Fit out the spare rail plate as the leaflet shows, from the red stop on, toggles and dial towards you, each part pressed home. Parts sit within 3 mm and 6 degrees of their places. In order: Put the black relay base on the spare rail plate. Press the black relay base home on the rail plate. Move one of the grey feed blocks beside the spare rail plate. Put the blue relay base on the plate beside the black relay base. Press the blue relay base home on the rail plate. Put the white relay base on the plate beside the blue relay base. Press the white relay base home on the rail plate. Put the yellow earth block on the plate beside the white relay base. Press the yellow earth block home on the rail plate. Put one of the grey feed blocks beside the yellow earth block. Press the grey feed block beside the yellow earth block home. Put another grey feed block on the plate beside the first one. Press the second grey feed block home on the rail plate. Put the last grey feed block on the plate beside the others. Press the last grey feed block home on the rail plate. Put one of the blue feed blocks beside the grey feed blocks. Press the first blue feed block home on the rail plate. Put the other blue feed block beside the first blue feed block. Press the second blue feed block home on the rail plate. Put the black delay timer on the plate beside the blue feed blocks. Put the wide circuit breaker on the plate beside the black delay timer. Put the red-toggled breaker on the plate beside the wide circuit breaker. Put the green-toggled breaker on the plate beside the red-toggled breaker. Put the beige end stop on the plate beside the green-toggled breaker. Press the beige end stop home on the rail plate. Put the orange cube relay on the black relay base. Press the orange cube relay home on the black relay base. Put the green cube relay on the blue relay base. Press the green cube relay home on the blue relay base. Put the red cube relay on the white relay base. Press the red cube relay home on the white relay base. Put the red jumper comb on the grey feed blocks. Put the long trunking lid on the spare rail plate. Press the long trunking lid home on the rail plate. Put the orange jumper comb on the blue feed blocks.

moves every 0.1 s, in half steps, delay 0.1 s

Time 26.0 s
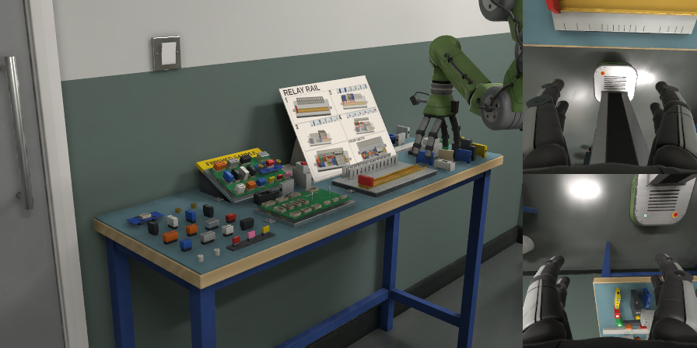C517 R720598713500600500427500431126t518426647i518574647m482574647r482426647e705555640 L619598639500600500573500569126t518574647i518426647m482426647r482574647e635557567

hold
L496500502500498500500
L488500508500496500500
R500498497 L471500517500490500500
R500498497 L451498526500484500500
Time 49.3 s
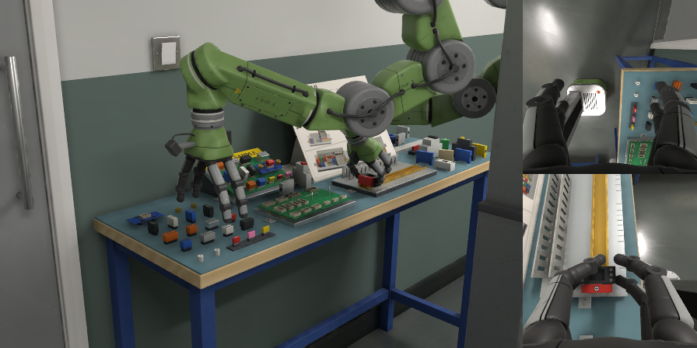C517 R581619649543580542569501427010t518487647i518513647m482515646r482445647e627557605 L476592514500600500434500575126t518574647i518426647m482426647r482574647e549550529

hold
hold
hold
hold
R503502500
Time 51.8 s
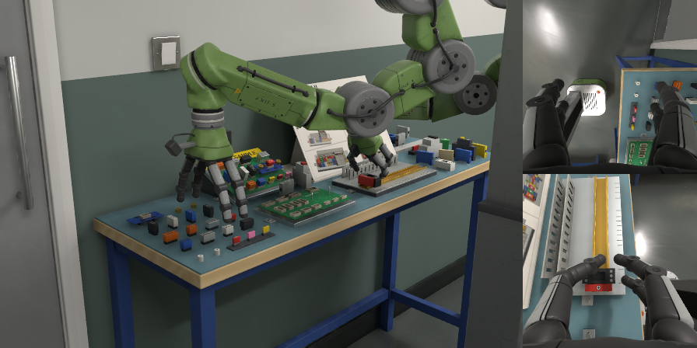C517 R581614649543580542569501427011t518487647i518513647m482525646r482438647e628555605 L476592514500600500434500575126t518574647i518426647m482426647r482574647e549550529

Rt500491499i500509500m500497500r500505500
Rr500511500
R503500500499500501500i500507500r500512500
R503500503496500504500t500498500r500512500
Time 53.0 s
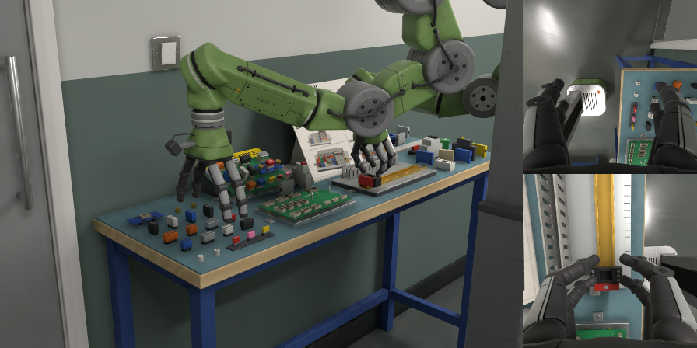C517 R580616653519596518568500427027t518478646i518522647m482522646r482473647e635557604 L476592514500600500434500575126t518574647i518426647m482426647r482574647e549550529

R503500511481500520500t500499500i500501500m500500501r500504500
R503500508488500513500t500502500i500496499m500497500r500507499
R502502504493500507500t500495502i500506502m500506502r500501501
R501506501r500500501
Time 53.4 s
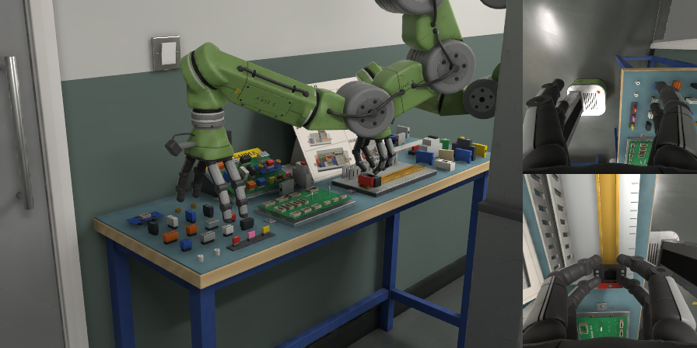C517 R580616655507600506569500427020t518481645i518517645m482518645r482479645e637557604 L476592514500600500434500575126t518574647i518426647m482426647r482574647e549550529

R503512500t500497501
R504516498
R504520498
R506528497i500501500
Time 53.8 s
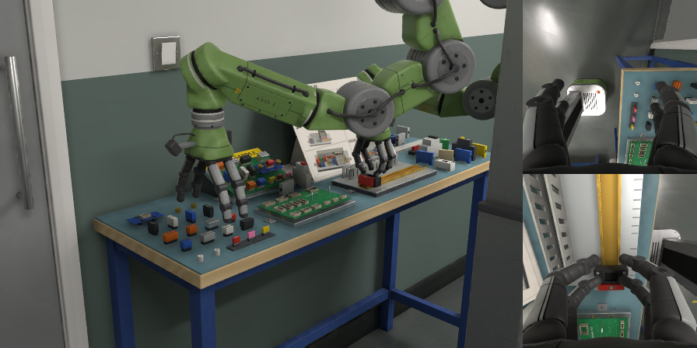C517 R579617655506600506569500427027t518478647i518521646m482522646r482479646e636558604 L476592514500600500434500575126t518574647i518426647m482426647r482574647e549550529

R507534496m500500501
R507540496m500500502
R507542496r500499502
Rm500499504
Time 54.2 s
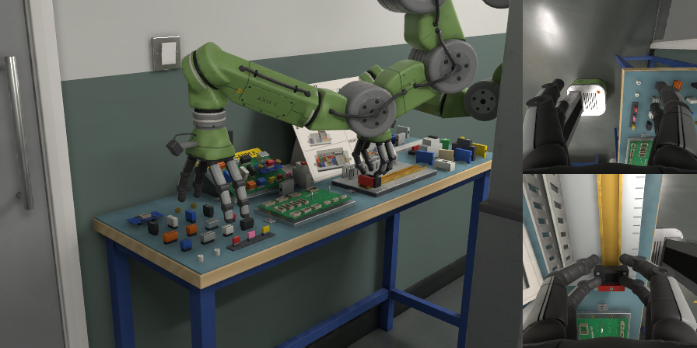C517 R579618655504600506569501427028t518478647i518522646m482523644r482479645e637559604 L477591513499600500434499575126t518574647i518426647m482426647r482574647e549550529

Rr500498503
hold
Rm500499505r500498504
R504528496t500493500i500507500m500507505r500490504
R504508496t500489500i500511500m500513505r500483503
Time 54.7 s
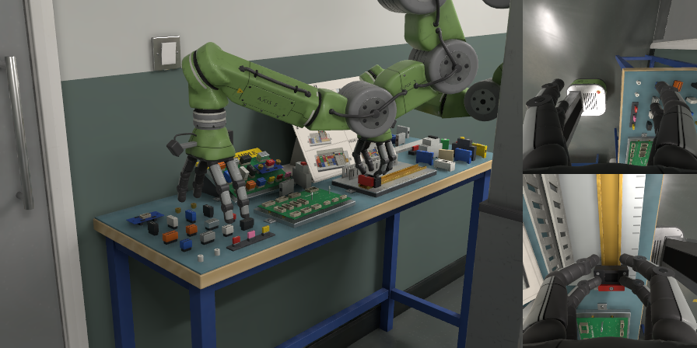C517 R579618655503600505569501427028t518478647i518522646m482523645r482479645e637559604 L477591513499600500434499575126t518574647i518426647m482426647r482574647e549550529

R503486497m500517504r500482502
R501464499m500520503r500481502
R501448501m500511500r500493500
R503442500m500499498r500503499
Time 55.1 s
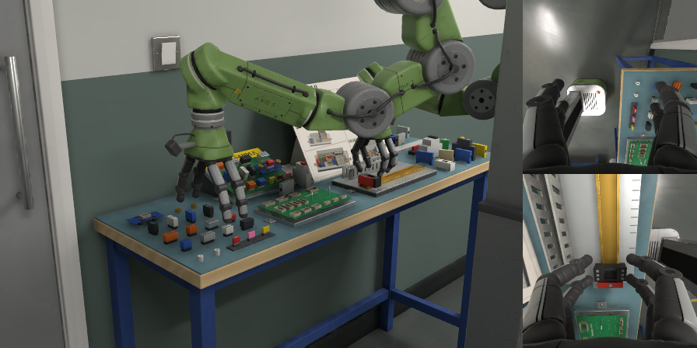C517 R579615655506600505569499427049t518467647i518532647m482536649r482462648e637558604 L476592514500600500434500575126t518574647i518426647m482426647r482574647e549550529

R506454497m500495498r500506499
R504476498m500495498r500505499
Rr500503499
hold
